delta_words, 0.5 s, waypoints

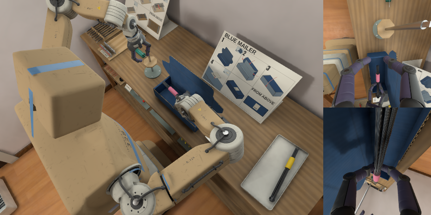R -9 906 523, -7 79 61, -70 40 -59, 11, tips 0 -12 145, 0 15 146. L -186 776 708, 11 99 10, 75 -15 64, 30, tips 0 24 146, 0 -23 147. Base. Camera 1029, -11 88 46, 99 12 0

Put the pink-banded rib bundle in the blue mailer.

R left 4 up 2 away 14 ccw 1 tipright 1 close 11t500508497i500485495 L right 0 tipaway 0 open 1i500500500 B500500500
